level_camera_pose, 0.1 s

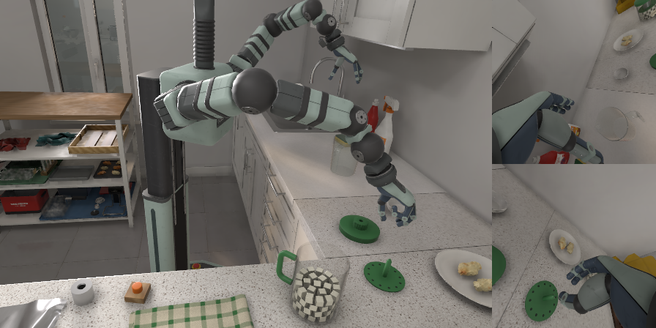R 380 445 624, -1 100 1, 95 1 -30, 22, tips 13 23 103, 20 57 105, 5 58 104, -8 34 55. L 377 228 1182, 0 100 0, -95 0 31, 81, tips 13 10 103, 18 -89 104, 3 -89 105, -11 -90 102. Base. Camera 604, 3 45 89, 100 -6 0
R595611406499600501595501470022t500500500i500500500m500500500r500500500 L594557546500600500405500531081t500500500i500500500m500500500r500500500 B500500500

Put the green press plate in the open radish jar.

R598622401500600501595501470030t499495501i500503500m500503501r500500501
